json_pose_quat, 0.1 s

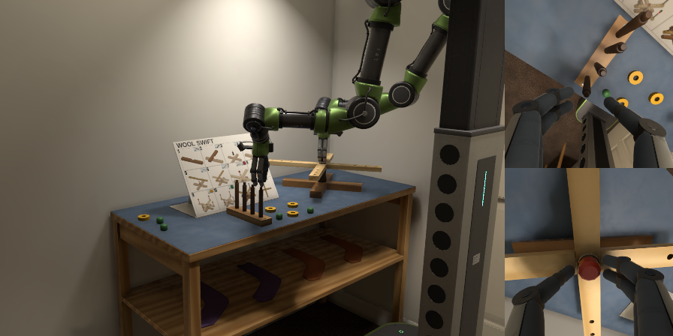R 588 -96 942, -4 6 -100, -60 80 8, 40, tips 0 -29 145, 12 28 146, -12 28 146. L 390 444 959, 0 -1 -100, 51 -86 0, 43, tips 0 31 146, 12 -30 147, -12 -30 146. Base. Camera -816 1487 1351, 75 -62 -21, -64 -77 0
{"right": {"position": [0.588, -0.096, 0.942], "rotation": [0.012, 0.314, -0.949, -0.036], "gripper": 0.040, "thumb": [0.000, -0.029, 0.145], "index": [0.012, 0.028, 0.146], "middle": [-0.012, 0.028, 0.146]}, "left": {"position": [0.390, 0.444, 0.959], "rotation": [0.002, 0.964, 0.265, -0.001], "gripper": 0.043, "thumb": [0.000, 0.031, 0.146], "index": [0.012, -0.030, 0.147], "middle": [-0.012, -0.030, 0.146]}, "base": [0.000, 0.000, 0.000]}

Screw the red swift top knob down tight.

{"right": {"rotation": [0.012, 0.313, -0.949, -0.036], "gripper": 0.038, "thumb": [0.000, -0.027, 0.145], "index": [0.012, 0.026, 0.146], "middle": [-0.012, 0.026, 0.146]}, "left": {"middle": [-0.012, -0.030, 0.147]}}
